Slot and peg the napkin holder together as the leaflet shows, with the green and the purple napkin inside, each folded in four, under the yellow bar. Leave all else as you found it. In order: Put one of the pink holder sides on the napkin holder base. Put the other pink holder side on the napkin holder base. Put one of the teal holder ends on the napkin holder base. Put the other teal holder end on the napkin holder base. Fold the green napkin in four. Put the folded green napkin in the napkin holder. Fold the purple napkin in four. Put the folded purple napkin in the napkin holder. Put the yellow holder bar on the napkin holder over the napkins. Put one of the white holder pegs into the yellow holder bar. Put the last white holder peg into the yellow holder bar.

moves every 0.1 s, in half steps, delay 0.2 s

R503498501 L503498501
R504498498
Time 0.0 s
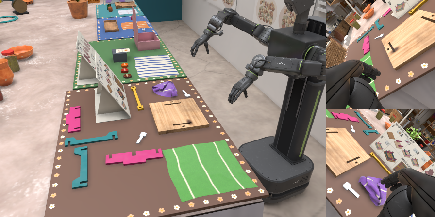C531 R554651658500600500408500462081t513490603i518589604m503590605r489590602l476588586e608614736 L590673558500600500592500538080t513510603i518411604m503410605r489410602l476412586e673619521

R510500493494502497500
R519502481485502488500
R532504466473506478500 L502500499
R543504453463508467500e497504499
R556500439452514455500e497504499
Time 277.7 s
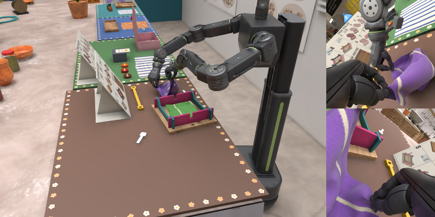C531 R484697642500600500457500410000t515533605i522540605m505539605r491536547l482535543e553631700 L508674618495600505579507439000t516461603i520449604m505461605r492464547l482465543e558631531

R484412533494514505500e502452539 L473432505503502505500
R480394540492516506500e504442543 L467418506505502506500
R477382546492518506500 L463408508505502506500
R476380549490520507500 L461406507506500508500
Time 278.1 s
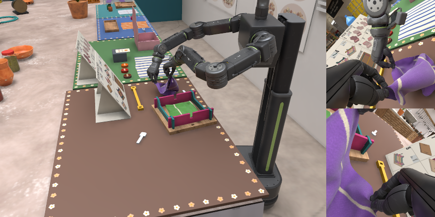C531 R482687645498600498452497412000t515533605i522540605m505539605r491536547l482535543e554628705 L505667618493600506579509439000t516461603i520449604m505461605r492464547l482465543e557629532

R473380552490522507500 L458408506506500508500
R470384556489524510500 L454416506507502510500e484464517
R465390563488528511500 L447428507507502510500e482466523
R462396569486530512500 L439438509508502512500
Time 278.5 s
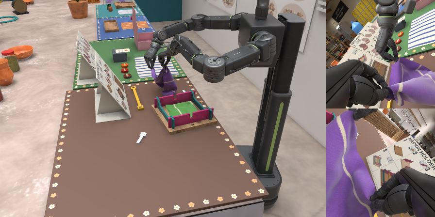C531 R476664655491599493440489420000t515533605i522540605m505539605r491536547l482535543e557615715 L496649620488599510578515439000t516461603i520449605m505461605r492464547l482465543e554621535

R459400573486532512500 L436444511509502513500
R458404576487532514500e513464520 L433448510509502513500
R456406577487534514500 L433450510509500513500
R458408576487532514500 L437452508509500513500
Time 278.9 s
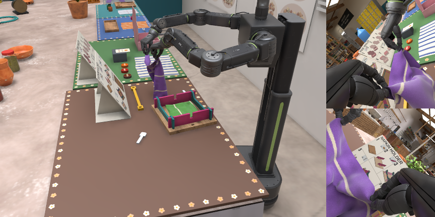C531 R468646667482598487428478434000t515533605i522540605m505539605r491536547l482535543e560609720 L485639622482597515575523439000t516460603i520449605m505461605r492464547l482465543e551617539

R467422562488528511500 L447460507508500512500
R476440549491522509500 L460468505507502510500
R487464527 L477482503
R495482512
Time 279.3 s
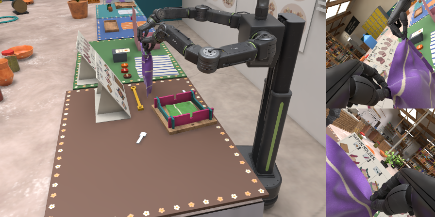C531 R461632679473595483420469449000t515533605i522540605m505539605r491536547l482535543e562604723 L474632624476595520573531440000t516460603i520449605m505461605r492464547l482465543e548615544

hold
L503498496501498502500
hold
hold
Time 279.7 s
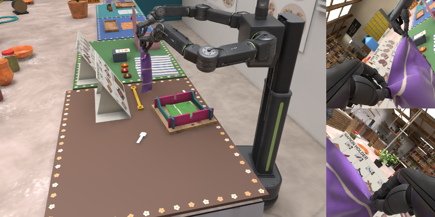C531 R460630681472595483419467452000t515533605i522540605m505539605r491536547l482535543e562604723 L473630624475595521573532439000t516460603i520449605m505461605r492464547l482465543e548615545

hold
hold
hold
hold
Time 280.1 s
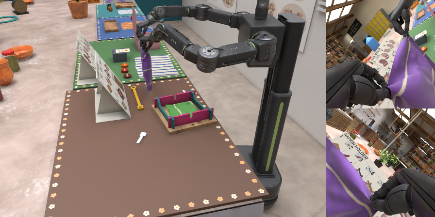C531 R460630681472595483419467452000t515533605i522540605m505539605r491536547l482535543e562604723 L473630624475594521573533440000t516460603i520449605m505461605r492464547l482465543e548615545

hold
R503498496
hold
hold
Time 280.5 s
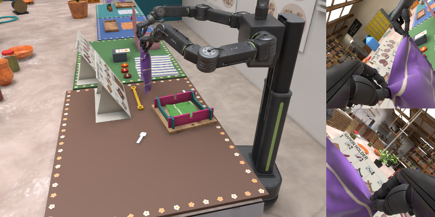C531 R460630681472595483419467452000t515533605i522540605m505539605r491536547l482535543e562604723 L473630624475594521573533440000t516460603i520449605m505461605r492464547l482465543e548615545

hold
hold
hold
hold
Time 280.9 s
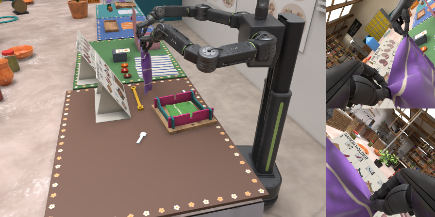C531 R460630680472595483419467451000t515533605i522540605m505539605r491536547l482535543e562604722 L473630624475594521573533440000t516460603i520449605m505461605r492464547l482465543e548615545

hold
hold
hold
hold
